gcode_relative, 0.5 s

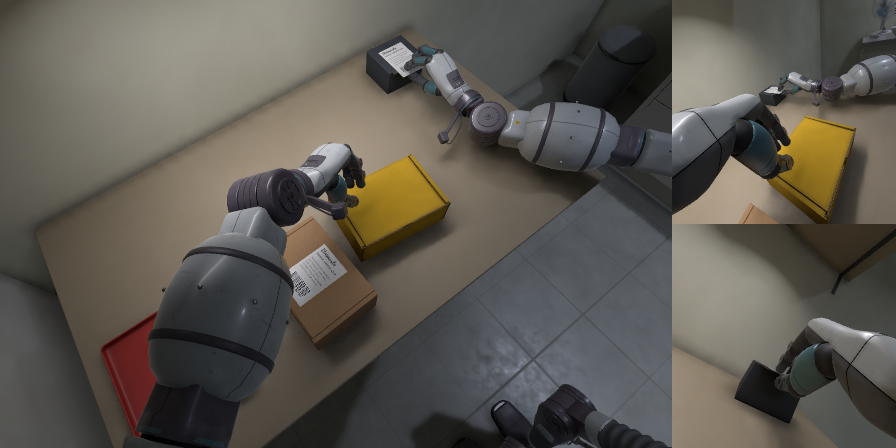R 949 -291 79, 86 -7 -50, 49 -6 87, 4, tips 22 46 154, 30 69 155, 6 70 155. L 720 92 152, -16 -35 -92, -66 74 -17, 17, tips 21 -40 153, 30 -77 155, 6 -77 154. Base. Camera 413 336 776, 38 -24 -89, -61 -79 -4

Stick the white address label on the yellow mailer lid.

T1 G91 G1 X-0.8 Y-0.3 Z20.3 A0.0 B0.0 C0.0 S0.4
T1 M100 (thumb) 0.9 10.5 -5.0
T1 M100 (index) -0.9 -9.5 -2.9
T1 M100 (middle) -0.1 -4.3 -2.0
